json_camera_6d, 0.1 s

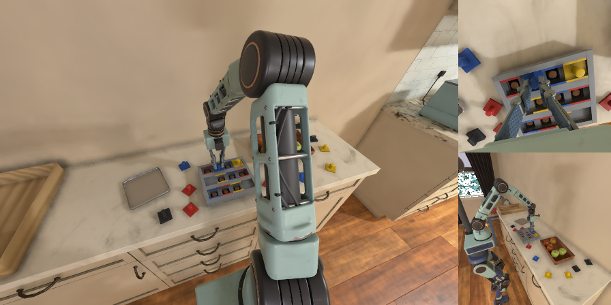R -51 52 790, 0 73 68, 96 -20 22, 18. Base. Camera 637, 0 -73 -68
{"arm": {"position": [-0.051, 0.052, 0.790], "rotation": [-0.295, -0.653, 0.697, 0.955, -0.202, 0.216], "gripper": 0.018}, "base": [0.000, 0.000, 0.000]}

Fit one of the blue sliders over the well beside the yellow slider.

{"arm": {"position": [-0.026, 0.048, 0.797], "rotation": [-0.294, -0.653, 0.698, 0.956, -0.201, 0.215], "gripper": 0.010}, "base": [0.000, 0.000, 0.000]}
